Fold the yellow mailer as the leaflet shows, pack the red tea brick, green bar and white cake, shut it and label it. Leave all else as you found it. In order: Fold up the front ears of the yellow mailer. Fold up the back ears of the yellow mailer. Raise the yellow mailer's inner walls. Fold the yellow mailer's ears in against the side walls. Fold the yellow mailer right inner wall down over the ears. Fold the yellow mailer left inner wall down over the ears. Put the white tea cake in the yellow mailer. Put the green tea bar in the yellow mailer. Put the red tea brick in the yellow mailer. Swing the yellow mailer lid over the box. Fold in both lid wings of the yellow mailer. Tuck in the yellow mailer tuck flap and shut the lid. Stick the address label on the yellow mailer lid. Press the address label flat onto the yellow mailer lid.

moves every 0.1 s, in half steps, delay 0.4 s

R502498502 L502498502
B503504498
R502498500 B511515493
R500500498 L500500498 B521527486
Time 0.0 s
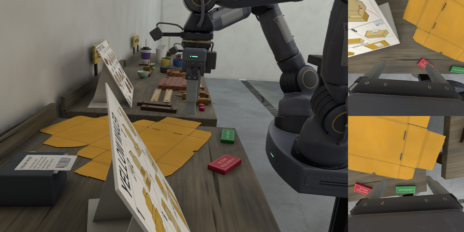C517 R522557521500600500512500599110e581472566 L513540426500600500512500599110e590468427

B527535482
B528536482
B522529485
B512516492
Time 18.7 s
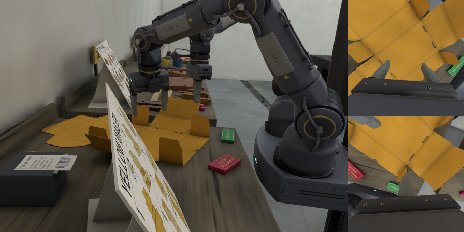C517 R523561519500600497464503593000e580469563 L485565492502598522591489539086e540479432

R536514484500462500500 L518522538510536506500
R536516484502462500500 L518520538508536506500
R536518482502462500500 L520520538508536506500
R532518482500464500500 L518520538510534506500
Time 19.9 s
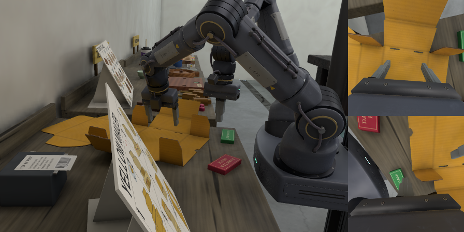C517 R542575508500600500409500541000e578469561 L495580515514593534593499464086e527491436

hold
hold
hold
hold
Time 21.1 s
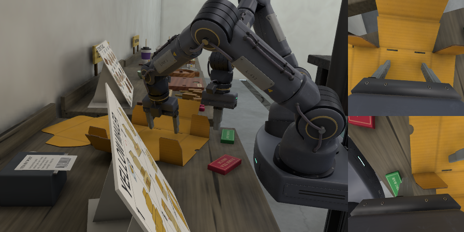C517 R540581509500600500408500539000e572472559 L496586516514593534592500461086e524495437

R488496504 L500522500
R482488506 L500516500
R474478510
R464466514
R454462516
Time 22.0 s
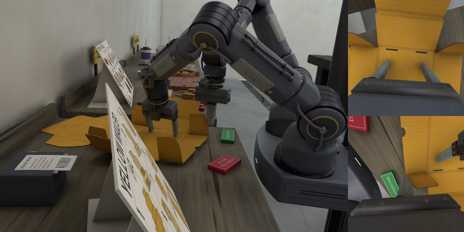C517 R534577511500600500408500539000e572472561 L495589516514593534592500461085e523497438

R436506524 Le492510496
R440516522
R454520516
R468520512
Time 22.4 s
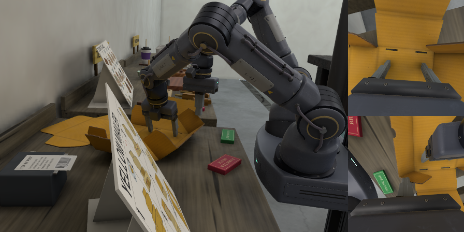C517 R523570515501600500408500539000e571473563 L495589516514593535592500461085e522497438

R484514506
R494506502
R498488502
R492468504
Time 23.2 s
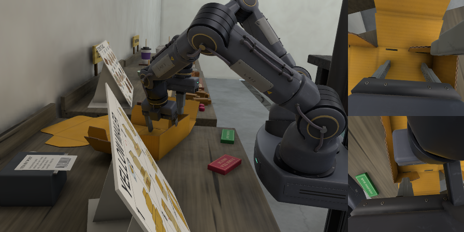C517 R509572520500600500408500539000e563479564 L495589516514593535592500461085e522498437

R406500544
R404500546500500500500
R404500546
R404500544
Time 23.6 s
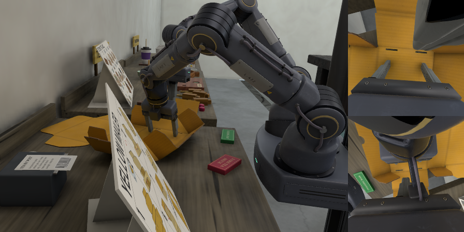C517 R499564525500600500408500539000e561480565 L495589516514593535592500461085e522497437

R406506544
R416514540
R440540528
R466562514
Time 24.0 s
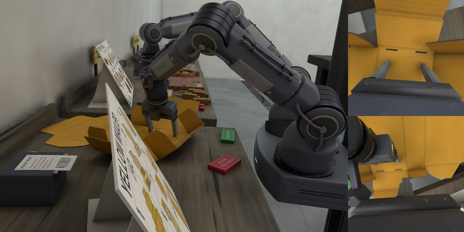C517 R479564534501600500408501539000e550490563 L495589516514593535592500461085e522497437

R490568504
R506556498
R518536494
R524512490
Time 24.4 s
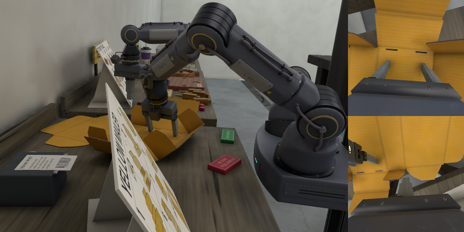C517 R461568543501600500408501539000e538505558 L495589516514593535592500461085e522497437

R530484486
R538468482500500500500
R548464476500500502500e532456516
R554466472502500504500
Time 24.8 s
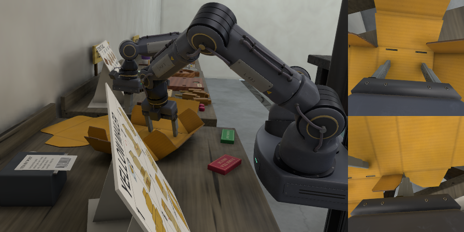C517 R461581543500600500408500539000e536508559 L495589516514593535592500461085e522497437

R558472468502500506500
R558482468504498508500
R560492468504498508500
R560500470504500508500 L502510496
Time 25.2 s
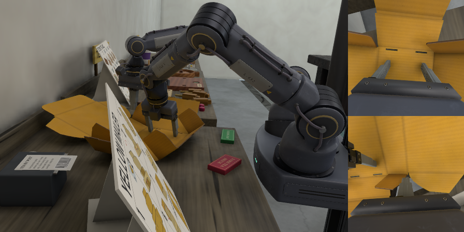C517 R467575540497600501408497540000e542500562 L495589516515593534592500461085e522497437

R560508470502500508500 L498482482
R556512472502500508500 L492450462496500502505
R538510480 L490434440492500504500
L494444424488502506500
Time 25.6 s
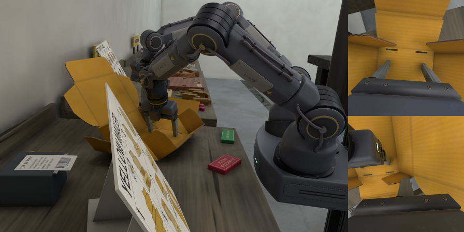C517 R477570535490599505409489539000e551488564 L495589516515593534592500461085e522497437

L492458412484500508500
R504504500 L492464408480500508500
L494464404480500508500
L494466402480500508500
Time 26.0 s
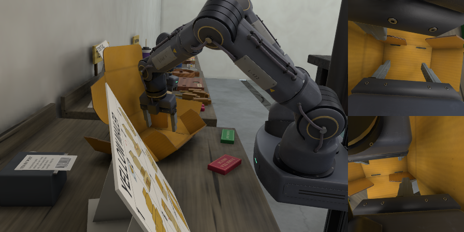C517 R487571530484598507410482539000e558482563 L494581509513594532592500461086e526492432

L494466404480500508500
L492466408480500508500
L492468412480500508500
L494472422482500506500
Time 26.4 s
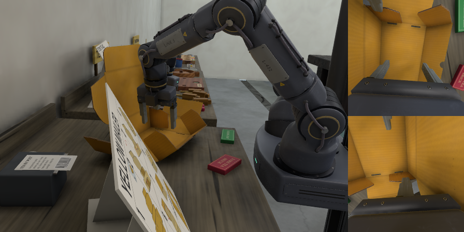C517 R488571530484598506410483539000e558482563 L492573489508598519592500461090e535484425

L498480448488500504500
L500488472
L502496490
hold
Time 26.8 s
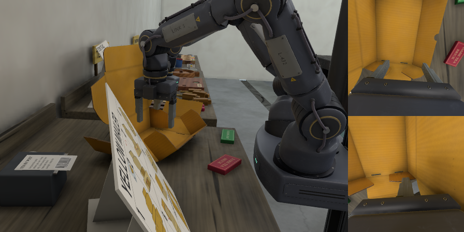C517 R488571530484598506410483539000e558482563 L490566469502600505592501461090e545478420

hold
hold
hold
hold
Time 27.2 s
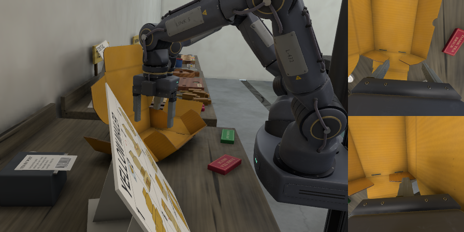C517 R488571530484598506410483539000e558482563 L489563462500600500592500461090e548476418

L502500502
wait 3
L502516498500502500500
L500530496
L496534496500504500500
R502504500500500500500 L488526498
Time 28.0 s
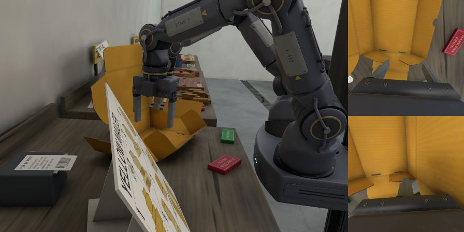C517 R488571530484598506410483539000e558482563 L489564462500600500592500461090e548476418

L476514506
L466502516
L460506520
L458510522
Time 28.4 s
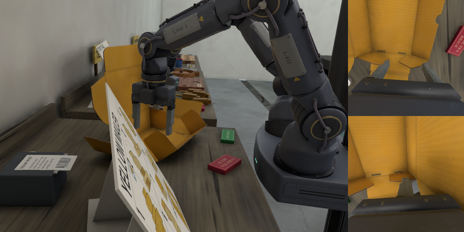C517 R488571530484598506410483539000e558482563 L488569461500600500591500459090e546478418

L458516520
L462518518502500504488
L478516510
L494510500500500502484
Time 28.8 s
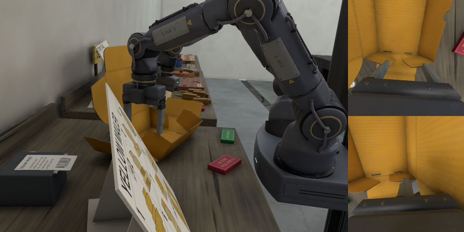C517 R488571530484598507410482539000e558482563 L481569464501600499591499459091e540481421

L500508496500500502500
R506500498 L502508496500500502471
R518482492500504500500 L506506502
R532462488498508500540 L510506512500500502491
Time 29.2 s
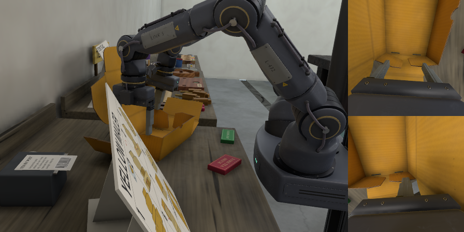C517 R488571530484598506410483539000e558482563 L475571467501600500591499459090e534485424

R540456492496514498500 L512506518
R536468504494520496500 L512506518
R530480516490528496500
R528490524488534496500 L506508506
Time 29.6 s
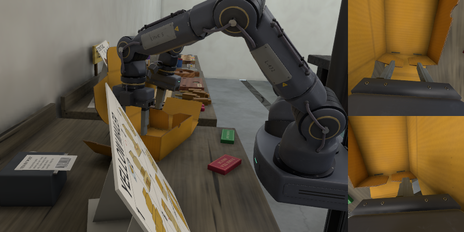C517 R490569528484599507410483541000e559481563 L475572467500600499591500459057e534485424

R528494530486536494500
R528494530486536494500
R526494530486536494500
R526494528486536494500
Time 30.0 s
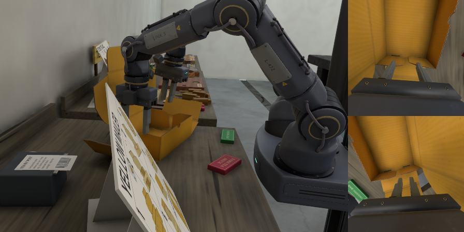C517 R497563530487599503418487556026e567476564 L476572470499600499591500459057e534485425

R526494530486536494500
R526494528486536496500
R526496528486536496500
R526494530486536494500
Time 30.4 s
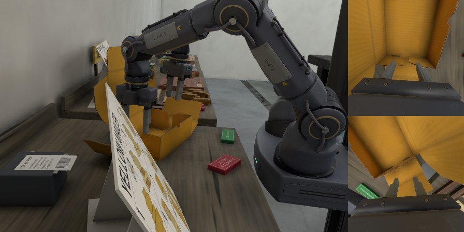C517 R503562536491600496436498577040e573474568 L476572470499600499591501459057e534485426

R526496530486536494500
R524498530486536494500
R522502530486536494500 L504506500
R520504530486536494500
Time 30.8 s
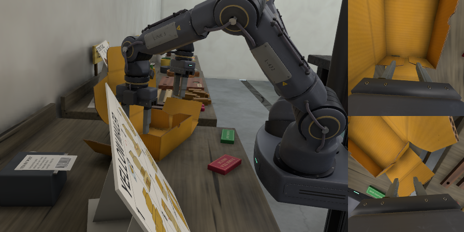C517 R508561542492599488459508591040e580472572 L476572470499600499591501459056e534485426

R522508532488536494500
R520508532488536496500
R520508530486536496500
R522510530486536494500
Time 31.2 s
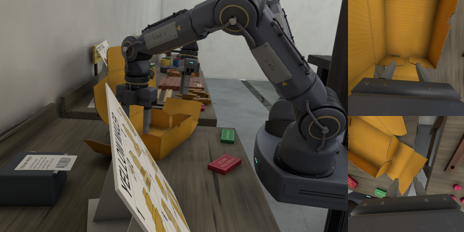C517 R513561549492598479484519597040e586471574 L476572470499600499591501459057e534485426

R520510528486536494500
R520514526486534494500
R514522518490528496500
R510532508492524498500
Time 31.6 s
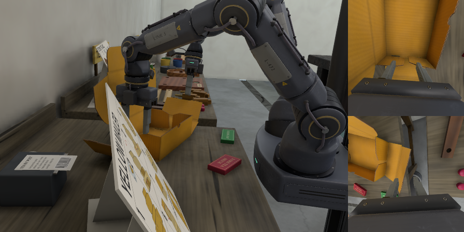C517 R517563556489595472512529595040e591470576 L476572470499600499591501459057e534485426

R502544496494514498500
R498548488498506500500
R496536488500502500500
R498518492
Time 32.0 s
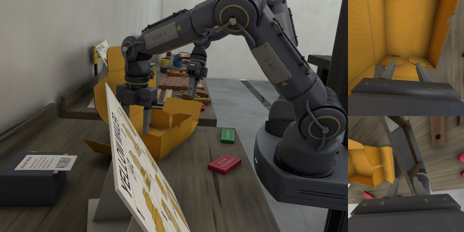C517 R520568560485593467534536587040e594470577 L476572470499600499591501459057e534485426

R500504496
R502500498
hold
hold
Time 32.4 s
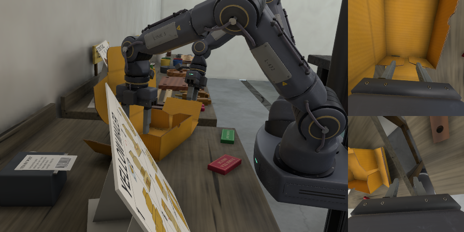C517 R520576559484593466539538584040e590472579 L476572470499600499591501459057e534485426

R490490472496500502522
R478482446490500504536
R476482442488500506500
R480488452488500506540
R482494454486500506536
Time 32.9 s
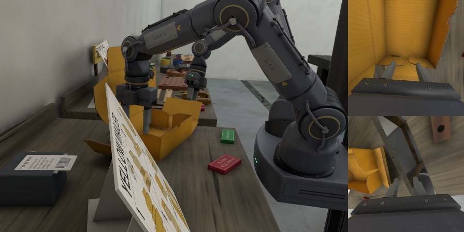C517 R520576558484593466539538584040e589472579 L476572470499600499591501459057e534485426

R484498460486500506528
R486500464484500508500
R486504464484500508500
R484508462486500506500
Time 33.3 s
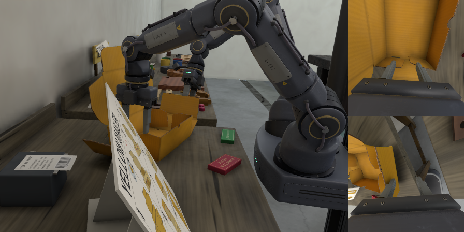C517 R515573548481589459537545581065e588473578 L476572471499600499591501458056e534485426

R484512460488500506495
R484512460490500506500
R486510464492500504479e476522516
R490504470496500502500
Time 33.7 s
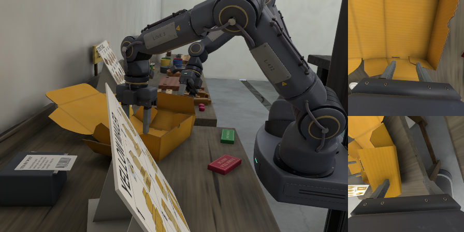C517 R511573540477583449535556575093e585475581 L476572470500600499591500459056e534485426

R492500476500500500479
R494494480
R494494484504500498494
R494492482506500498500
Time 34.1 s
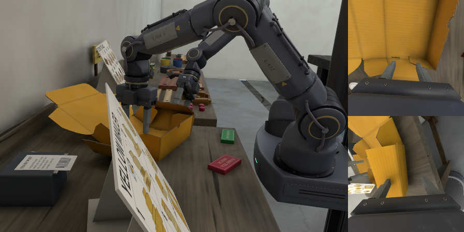C517 R508575532473577442532564570078e580479584 L476572470500600499591500459056e534485426

R492490480508500496497
R492490476510500496500
R490492474512500496495
R490496474514498494500
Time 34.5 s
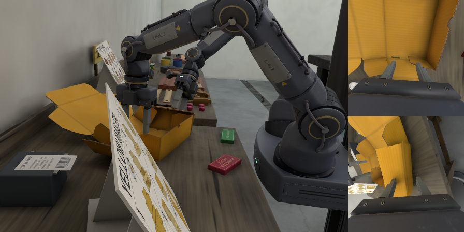C517 R506574528473577442532564570054e579479583 L476572470500600499591500459056e534485426

R490500476518498492500
R492502480522500490500
R494504484524500490495
R496508488530500488500
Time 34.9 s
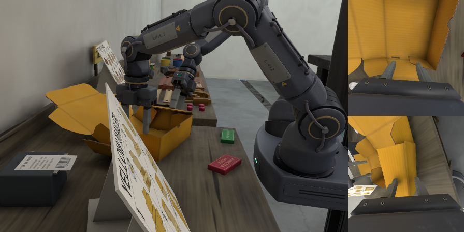C517 R504572524475581446534559573046e577476577 L476572470500600499591500459056e534485426

R498514494534502488500
R498522498536502490500
R498530502538502494495
R496542504536502502500
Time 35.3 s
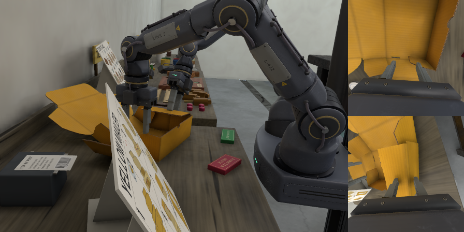C517 R502571519481589459537545581042e573474568 L476572470500600499591500459056e534485426

R494556510538504506500
R490570514536506510500
R496502500498500498500 L496502500
hold
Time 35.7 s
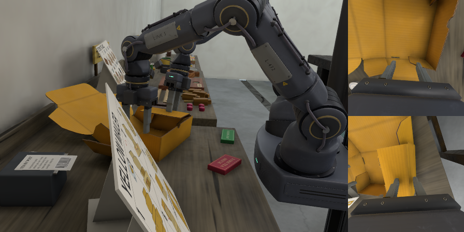C517 R501571518486597480539524589038e570472556 L476572470500600499591500459056e534485426

hold
R504510498506500500500
hold
hold
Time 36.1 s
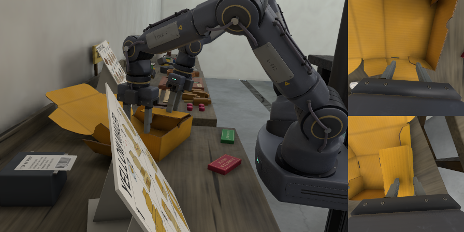C517 R501570518481598491539516591036e572470551 L476572470499600500591500459057e534485426

R506484504502498498518 L508502496500498502480
R508460510502496498483 L512502492502496502466
R506446512502490500500 L518504488502494500500
R502450514504484500500 L518506486502494500460
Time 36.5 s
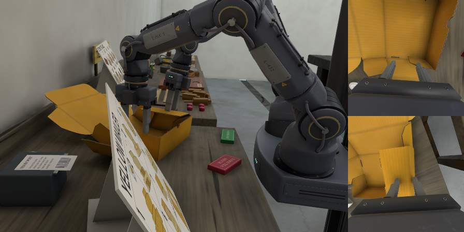C517 R500569518482598489539517590037e571470552 L476572470500600499591500459057e534485426

R496458518504476500500 L514508488500494502500
R494462520504468498500 L512506488500494502500
R494466520506464498500 L508504488500492502500
R492470520506462498472 L504504488502490500500
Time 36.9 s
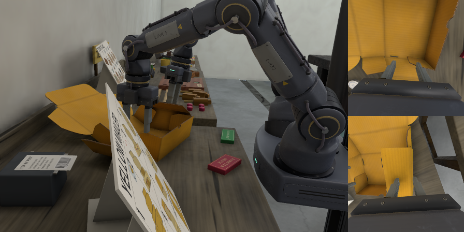C517 R501562520483598490536516592040e575469553 L477571469500600500592500461049e535484425

R488476518506462500500 L502508488500490500500
R484482518506464500500 L500510486500490500500
R478490516506462498500 L502510486500490498500
R472496514508462498500 L502510486500490498500
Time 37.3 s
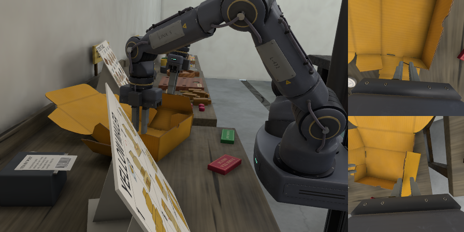C517 R500554524487599490515512598020e576469556 L479572467499600500594501465015e538482423

R468502514508462498500
R468504512506464500500 L504510494
R466506512506464500500 L506510496498498500500
R464506512506462500500
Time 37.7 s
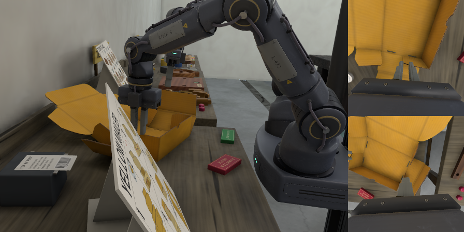C517 R496550528490599491488508599000e573471558 L478572465499600501596501472015e538482422

R464508510506462498500 L506510498500500498500
R464508512506462498500
R464508512506462500500
R464506512506462500500
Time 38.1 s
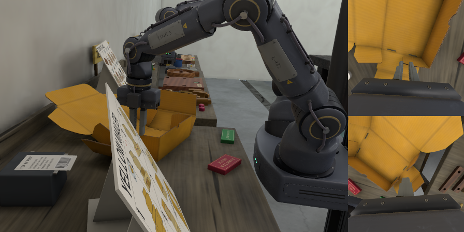C517 R489551531493600493461503592000e566475558 L478572464499600501597502475015e538482422

R466506512508464500500
R466506512506464500500
R464508512506464500500
R468512512506466498500
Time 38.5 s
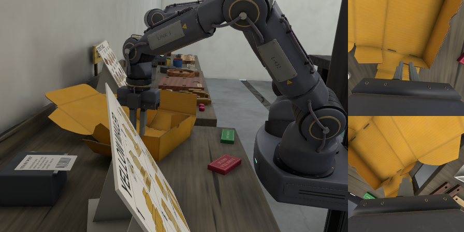C517 R480553533496600496437500577000e557481557 L478572464499600501597501475015e538482422

R474522510506470498500
R480532508504478500500
R488544504502486502500
R494552502502492502500
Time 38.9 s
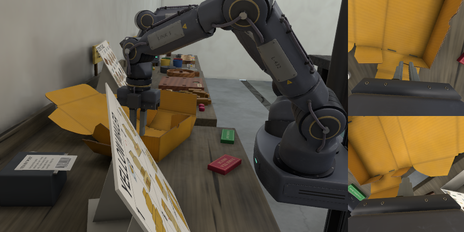C517 R473554536497600500418498558000e550487555 L478572464499600501597501475015e538482422

R498556502
R500554502500500500500
R502538500
R502518500
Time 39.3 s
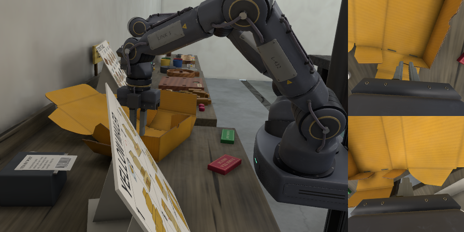C517 R468561538498600503409497542000e545493554 L478572464499600501597501475015e538482422

hold
hold
hold
R514500494498498500500 L508508498
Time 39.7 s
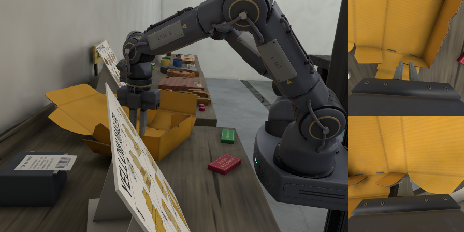C517 R467572538498600503409497541000e543496555 L478572464499600501597501475015e538482422

R526498486496498502500 L510510498
R536490482498500504500
R540484478502500508500 L506506498
R544486476504500510500
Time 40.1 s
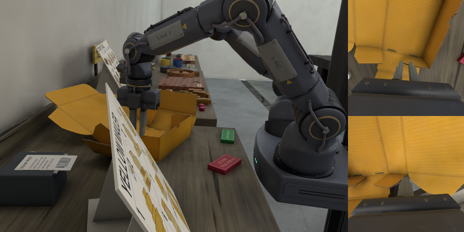C517 R467573538498600503409497541000e543496555 L478572464499600501597501475015e538482422

R544492476504500508500
R544498478504500508500
R546504476504500508500
R546510478504500508500
